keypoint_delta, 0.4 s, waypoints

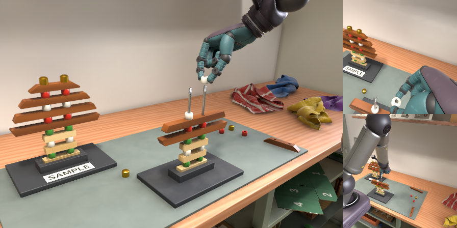R 86 133 643, -33 91 -27, -64 0 77, 5, tips 15 33 124, 15 62 125, 7 45 63, -10 42 56, -22 42 51. Base. Camera 394, 1 33 94, 100 -4 0

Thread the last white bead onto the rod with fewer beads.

R502512500497500504503500496t500508498i501492498m500500500r500499501l501499501 B500501500
